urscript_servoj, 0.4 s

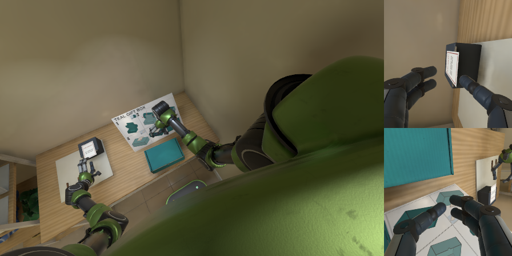R joints -14 12 87 0 -99 -71, 533 -18 1005, 5 64 -76, 7 76 64, 5, tips 0 -12 146, 12 11 147, -12 11 147. L joints 36 9 62 36 -48 -65, 610 427 934, 97 -15 -21, -20 4 -98, 36, tips 0 27 145, 12 -26 146, -12 -26 147. Torso joints 824. Base. Camera 90 -32 1810, 39 -24 -89, -52 -86 0
servoj([-0.2493, 0.2023, 1.5261, 0.0026, -1.7261, -1.2356]) # right
rq_move(244) # right
set_thumb([0.000, -0.012, 0.146]) # right
set_index([0.012, 0.011, 0.147]) # right
set_middle([-0.012, 0.011, 0.147]) # right
servoj([0.6297, 0.1490, 1.0824, 0.6329, -0.8292, -1.1317]) # left
rq_move(183) # left
set_thumb([0.000, 0.027, 0.145]) # left
set_index([0.012, -0.026, 0.146]) # left
set_middle([-0.012, -0.026, 0.147]) # left
set_torso([0.824])
set_base([0.000, 0.000, 0.0000])

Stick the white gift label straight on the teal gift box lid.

servoj([-0.2498, 0.2005, 1.5273, 0.0026, -1.7256, -1.2352]) # right
set_middle([-0.012, 0.011, 0.146]) # right
servoj([0.6279, 0.2143, 0.8949, 0.7077, -0.7320, -1.2363]) # left
rq_move(182) # left
set_thumb([0.000, 0.027, 0.146]) # left
set_index([0.012, -0.026, 0.147]) # left
